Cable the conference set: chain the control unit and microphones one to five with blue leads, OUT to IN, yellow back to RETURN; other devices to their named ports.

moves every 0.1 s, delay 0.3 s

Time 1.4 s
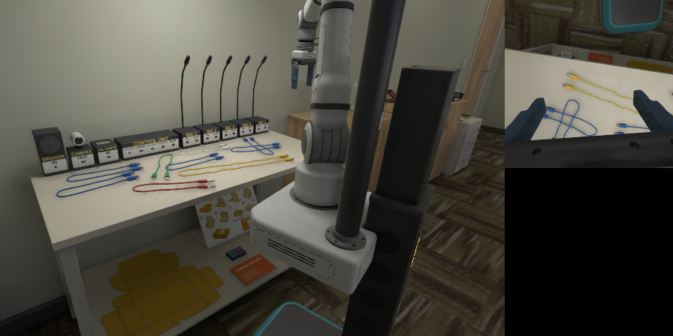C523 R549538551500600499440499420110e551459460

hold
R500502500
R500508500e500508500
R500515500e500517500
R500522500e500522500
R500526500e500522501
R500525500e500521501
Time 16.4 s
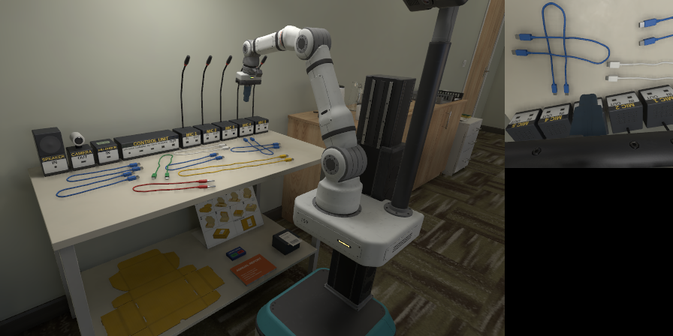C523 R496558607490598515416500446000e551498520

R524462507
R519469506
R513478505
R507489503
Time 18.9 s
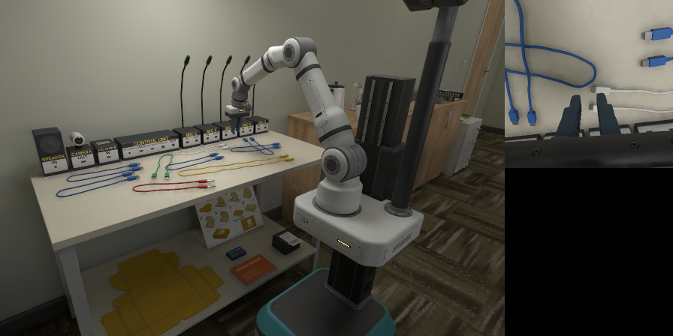C523 R481605602490599514420500440019e539507527

hold
R500500500
hold
R500501500
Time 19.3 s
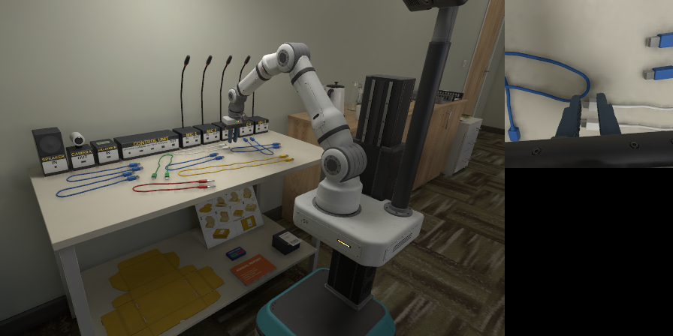C523 R479612601490599513421500439019e536510529

R501508501500499500500
R501517501500498500500
R501521501
R501520501501499501500
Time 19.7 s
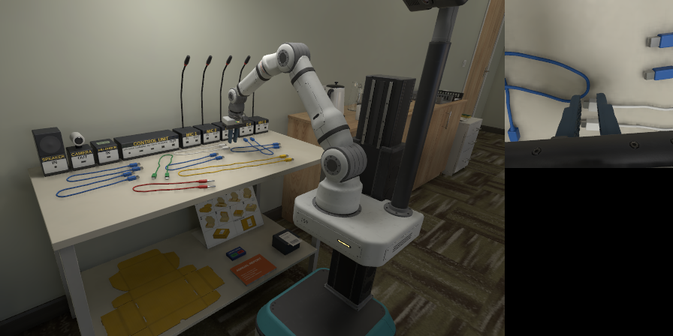C523 R479615601490599513421500438019e536510530

R501516501
R500513500500499500500
hold
R500503500
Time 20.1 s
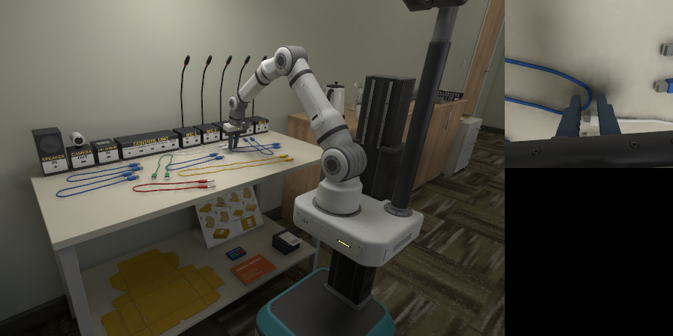C523 R480622602489598514422500437019e534513532

hold
R500500500
R500500500500500500481
hold
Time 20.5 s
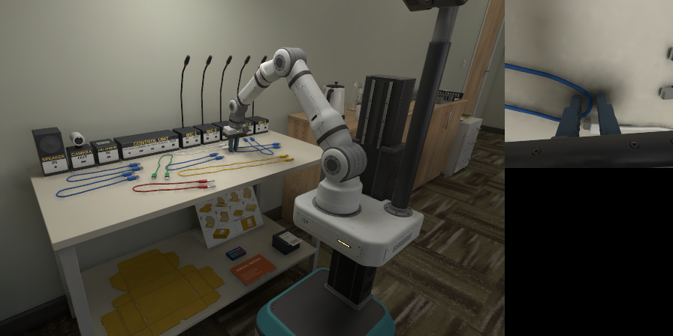C523 R480624602489598513423500437019e534514533

hold
hold
hold
hold
R500498500
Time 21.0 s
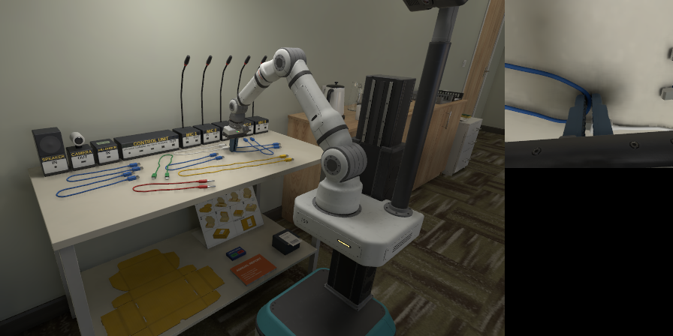C523 R480624602489598514423500437004e534514533

R501488500
R502476501
R505464502
R507457503
R509453503
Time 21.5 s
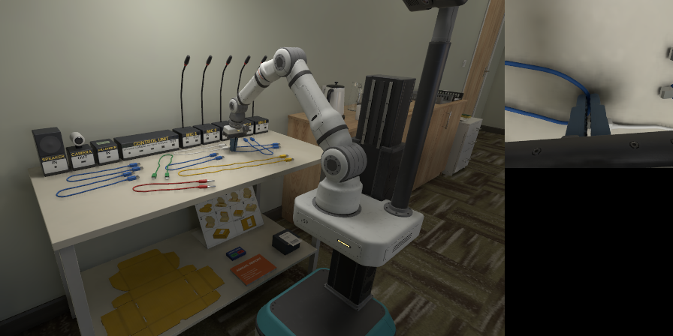C523 R480621602489598514423500437004e535512532

R510453503
R510453503
R511453504
R512454504
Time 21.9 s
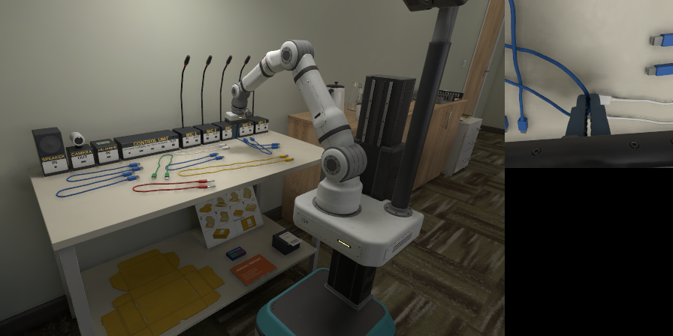C523 R483600603489598514423500437004e541505526

R514454504
R515454505
R517456506
R519457506
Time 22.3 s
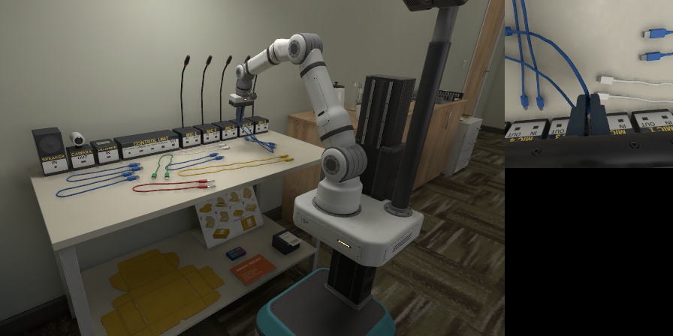C523 R489580605489598514423500437004e547500522

R520457506
R522457507
R523459507
R523460507
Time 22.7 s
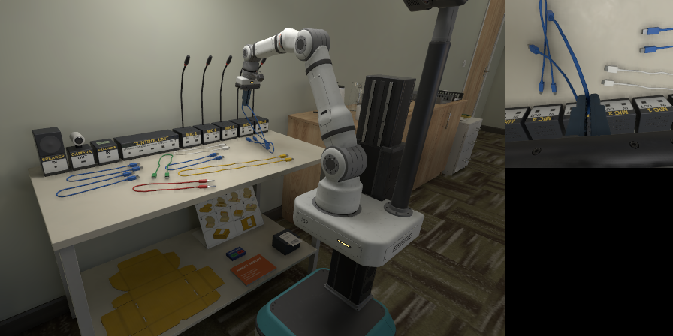C523 R497561608489598514423500437004e552498520

R523461507
R519469507
R514479505
R507489502
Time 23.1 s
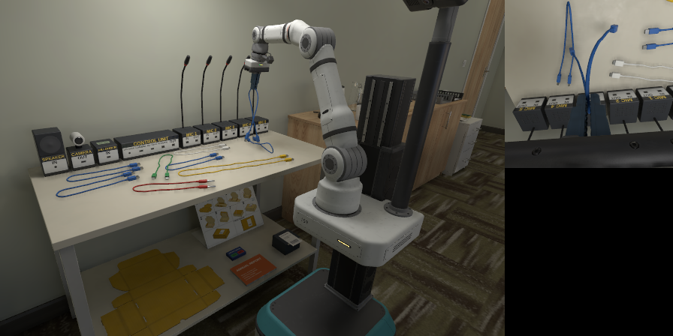C523 R506543611488598513423500437004e555497521

hold
R500500500
hold
hold
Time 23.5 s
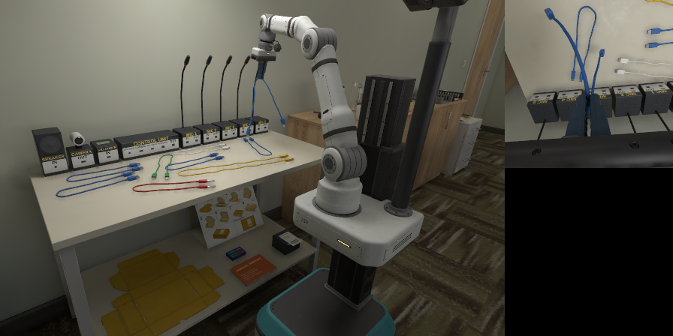C523 R510537613489598513423500437004e556498522

hold
hold
hold
hold
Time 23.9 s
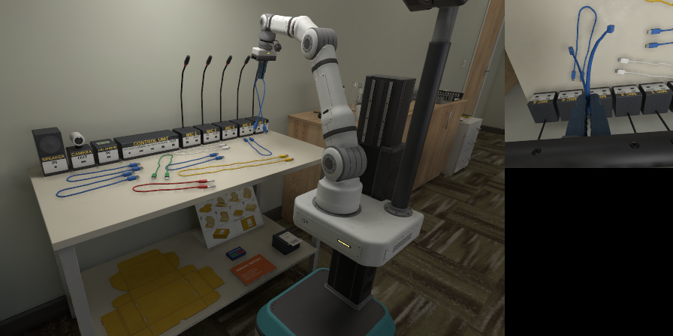C523 R510537613489598513423500437004e556498522

hold
hold
hold
hold
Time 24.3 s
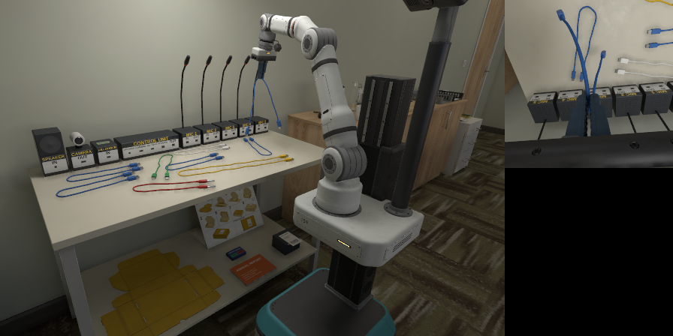C523 R510537613489598513423500437004e556498522

hold
hold
hold
hold
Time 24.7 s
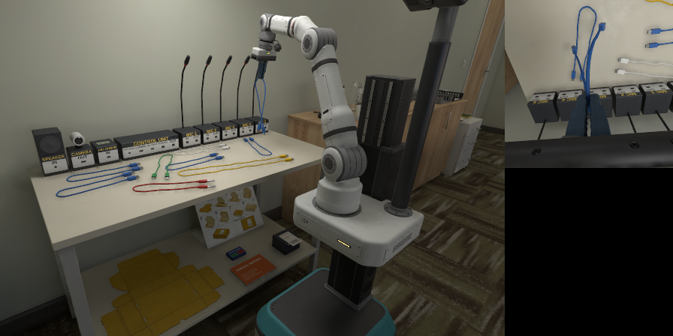C523 R510537613489598513423500437004e556498522

hold
hold
hold
hold
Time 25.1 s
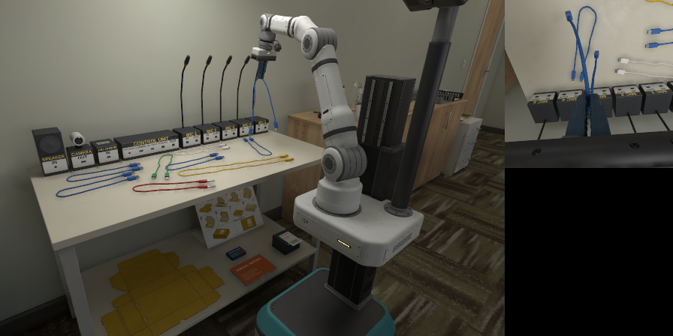C523 R510537613489598513423500437004e556498522

hold
hold
hold
hold
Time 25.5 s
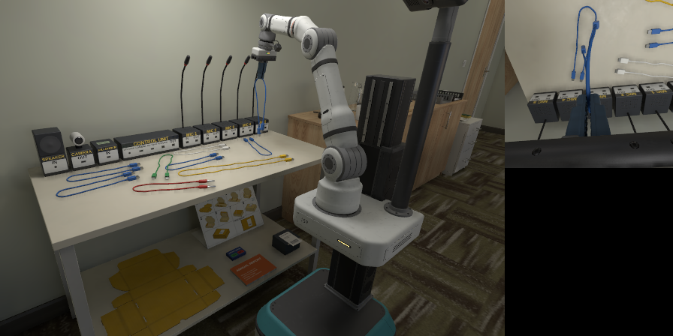C523 R510537613489598513423500437004e556498522

hold
hold
hold
hold
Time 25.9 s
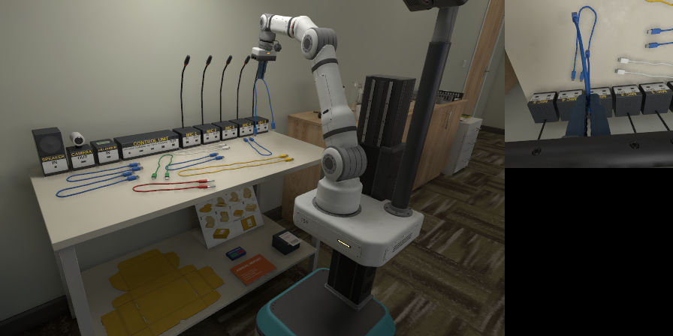C523 R510537613489598513423500437004e556498522

hold
hold
hold
hold
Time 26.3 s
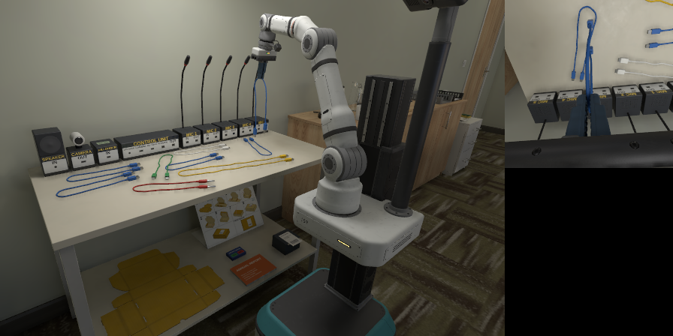C523 R510537613489598513423500437004e556498522

hold
hold
R503500505500494498500
R507500511501488495500
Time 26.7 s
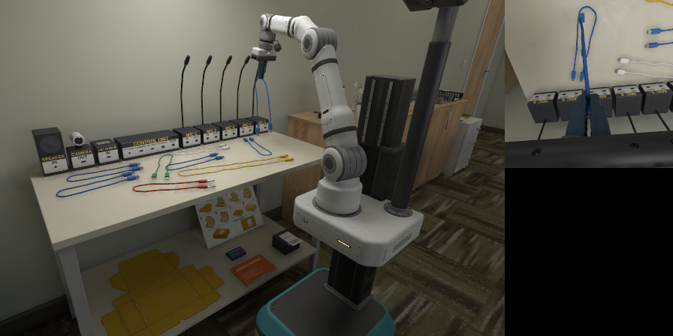C523 R510537613489598513423500437004e556498522

R510501517501482493500
R512500519502477492500
R513500521503475491500
R513500521504475491500
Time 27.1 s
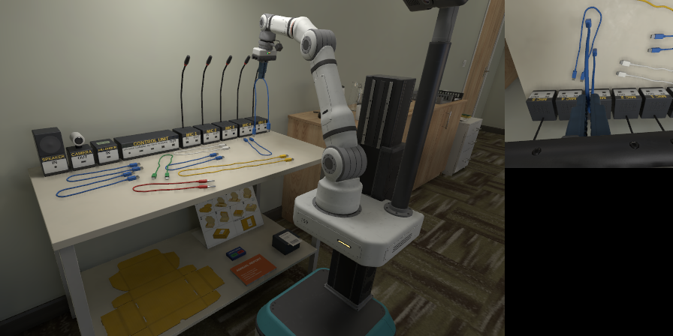C523 R513537617492599513434505425004e555500527

R513500521505474492500
R513500521506474493500
R514500521507475493500
R513500520507475494500
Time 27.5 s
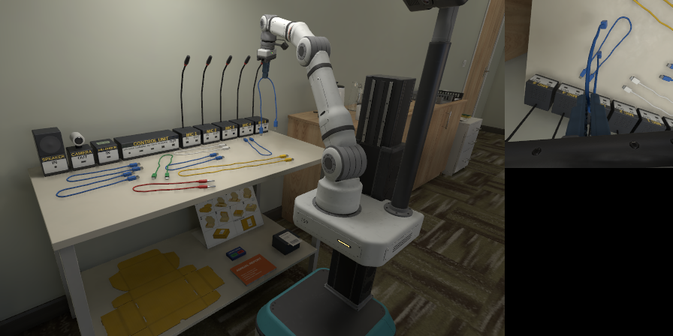C523 R518538626499599517468515406004e554505534

R513500520507474494500
R513500521508474495500
R512500521508474496500
R513500520508475497500
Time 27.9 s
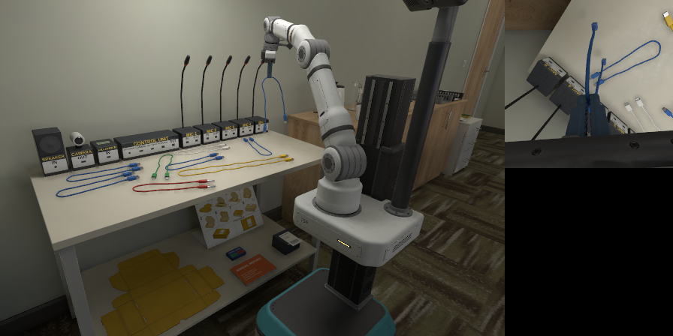C523 R523538634499597525502525403004e556506536

R514501519508475498500
R515502518508474499500
R516505516506473499500
R519510512502474499500
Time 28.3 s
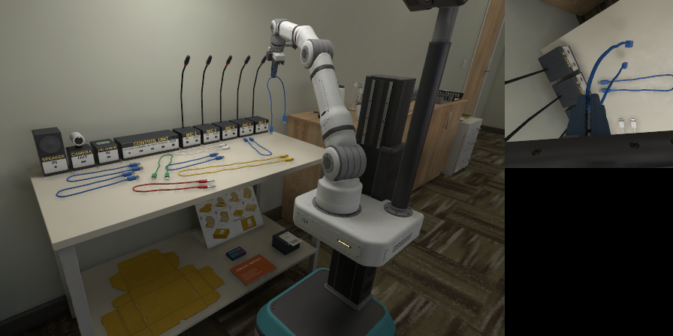C523 R528538643493594534539534415004e560506537

R523522500493478499500
R527532488486483497500
R526538477481490495500
R524541469479496494500
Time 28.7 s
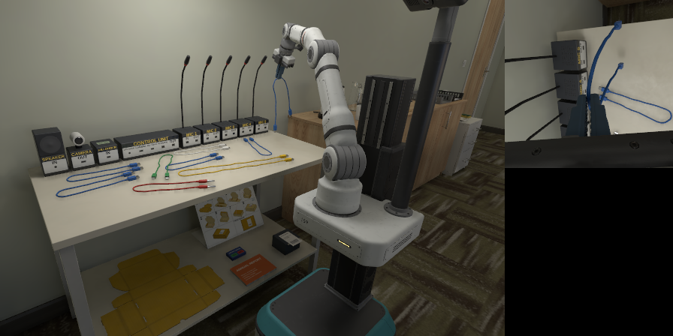C523 R537544648479593531570536439004e566508541

R523542467481499495500
R522543468485499496500
R521543469489499497500
R520543470493499497500
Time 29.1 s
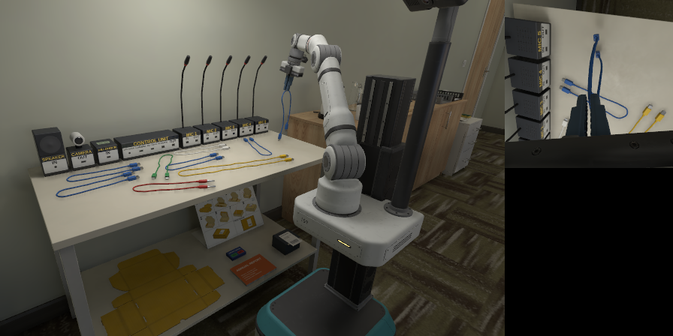C523 R547559639484599505578516439004e569510544

R519543471495500498500
R519543472496500499500
R518545475497500499500
R516547477498500499500
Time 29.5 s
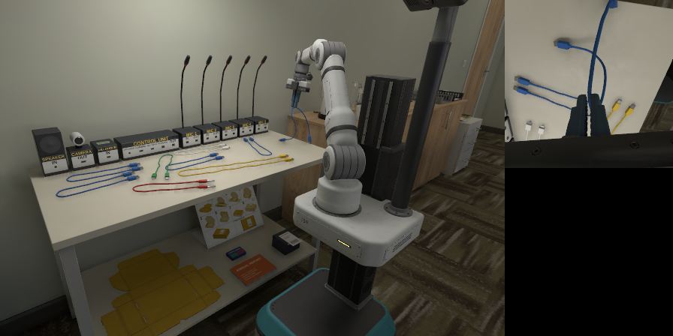C523 R557580624488599490579503439004e572506539

R514548479
R513549482
R510549486
R508546489
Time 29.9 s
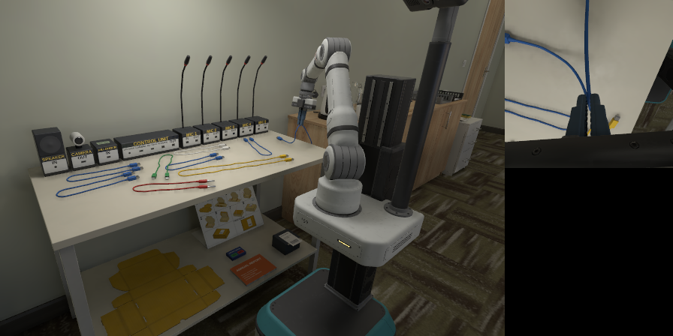C523 R564598615489598486579500438004e575504537

R505537493
R502526497
R500514499
hold
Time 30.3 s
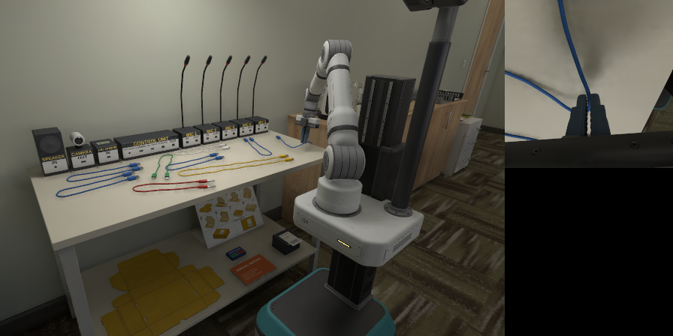C523 R569619609489598486579500438004e576507541

hold
hold
hold
hold
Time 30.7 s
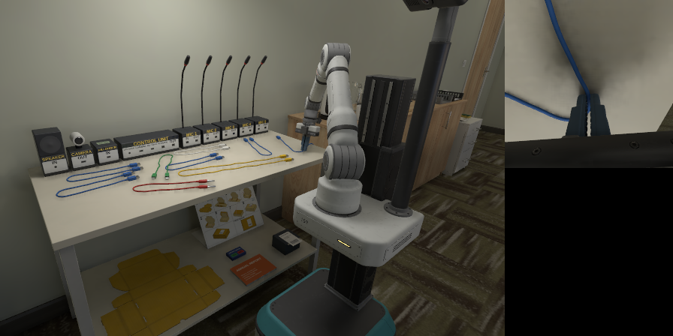C523 R569623609489598487579500438004e576509543

R500500500500500500516
hold
hold
hold
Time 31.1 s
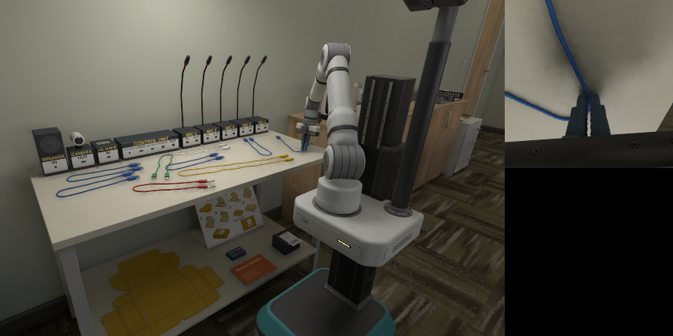C523 R569623609489598487579500438004e576509543

R500499500
R501492501
R501484502
R502476503
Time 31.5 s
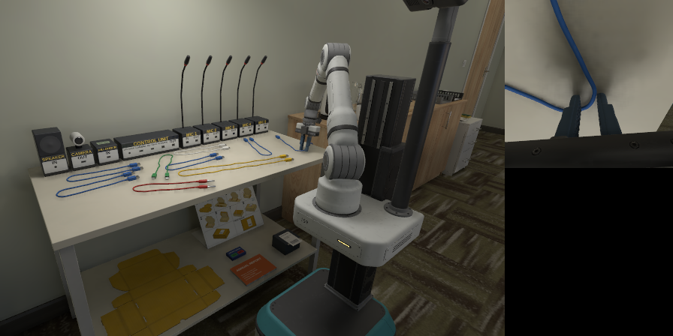C523 R569623609489598487579500438020e576509543

R503471504
R503473503
R502480502
R501489502
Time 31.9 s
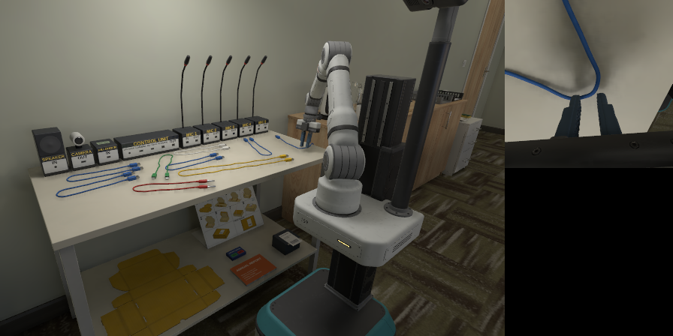C523 R570614610489599487579500438020e577506539

hold
hold
hold
hold
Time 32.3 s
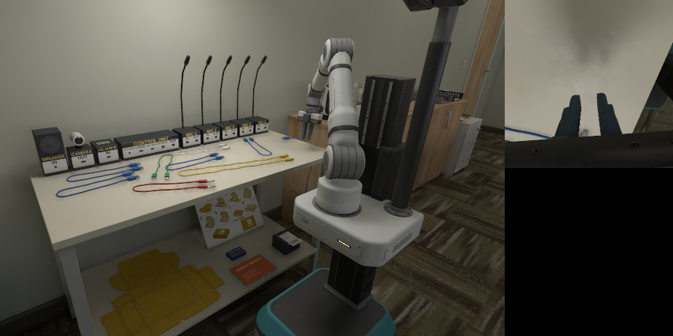C523 R570608611489598487579500438020e577505538

hold
hold
hold
hold
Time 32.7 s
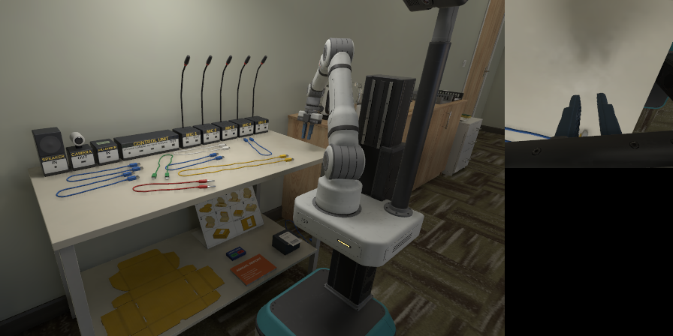C523 R570608611489598487579500438020e577505538

hold
R490497492500508499510
R478494483500517499500
R467491474501526499500
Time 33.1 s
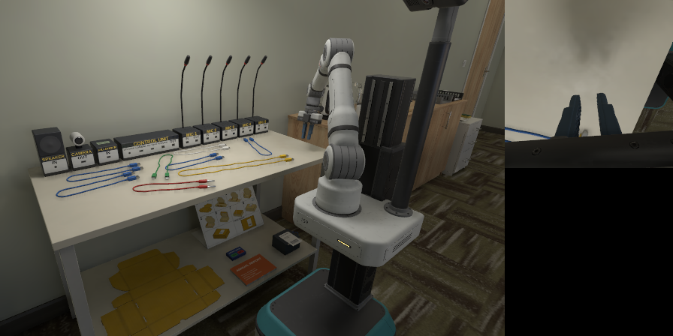C523 R570608611489598487579500438020e577505538

R462490469501531499500
R458490467501533498500
R457490467501534498500
R458490467500535498500
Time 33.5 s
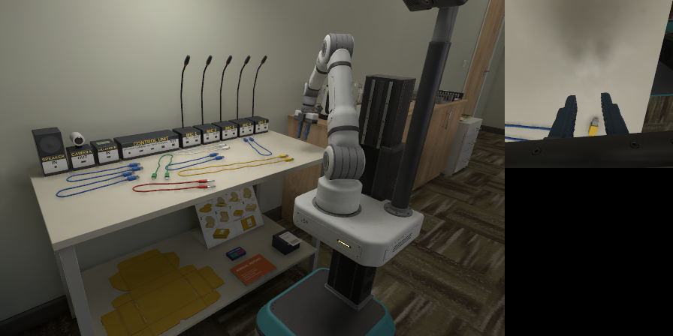C523 R558605601487599492553500415030e573498527

R458489467500535499500
R458489467500534499500
R458489467499534498500
R458490467498535498500
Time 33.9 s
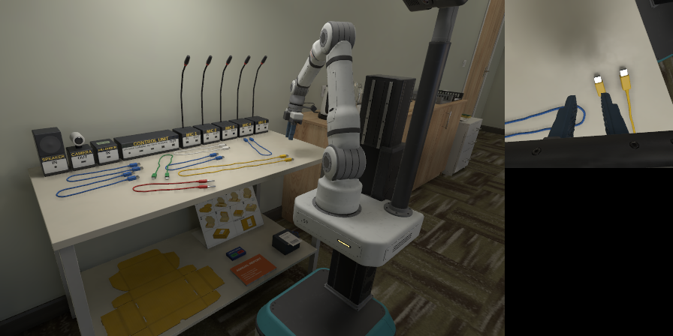C523 R542601588488599499511500401030e568491511

R457490467498535499500
R458490467498534499500
R461490469498532499500
R468492476499526499500
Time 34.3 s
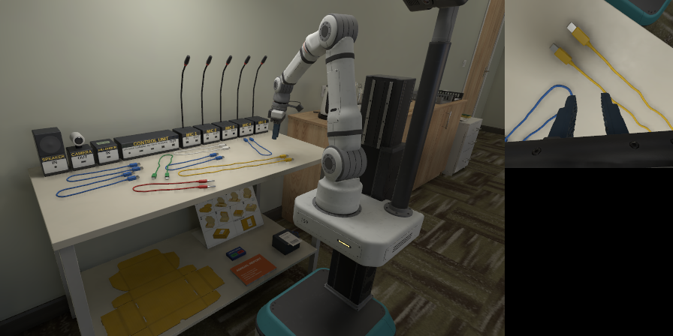C523 R524597573493600503461500408030e565488500

R478495483499518500500
R489497491499510501500
hold
R499500500499500500500
